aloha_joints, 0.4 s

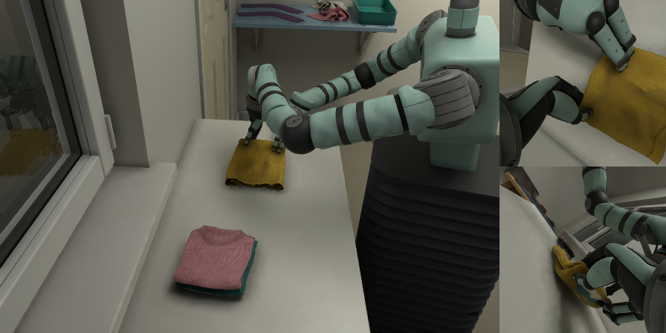R joints 43 33 -53 92 130 -32 -81, 454 55 842, 21 66 -72, -6 74 67, 3, tips 14 33 103, 18 49 105, 3 49 105. L joints 71 22 -56 76 88 -113 1, 548 69 855, 21 64 -74, -6 76 65, 4, tips 14 -32 103, 17 -49 105, 4 -49 104. Torso joints 232. Base. Camera 200 1105 1542, 25 -78 -58, -95 -32 1
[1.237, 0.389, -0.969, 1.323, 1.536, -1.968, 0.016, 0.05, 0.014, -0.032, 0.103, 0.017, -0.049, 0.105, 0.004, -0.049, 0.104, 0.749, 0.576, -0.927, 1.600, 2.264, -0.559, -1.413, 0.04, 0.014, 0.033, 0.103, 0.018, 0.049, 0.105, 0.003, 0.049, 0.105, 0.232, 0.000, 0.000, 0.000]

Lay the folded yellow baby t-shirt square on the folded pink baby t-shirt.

[1.265, 0.418, -0.957, 1.356, 1.598, -2.018, 0.048, 0.00, 0.015, -0.047, 0.097, 0.017, -0.038, 0.100, 0.004, -0.044, 0.102, 0.841, 0.629, -0.989, 1.664, 2.215, -0.493, -1.290, 0.00, 0.014, 0.048, 0.097, 0.017, 0.037, 0.100, 0.003, 0.044, 0.103, 0.231, 0.000, 0.000, 0.000]
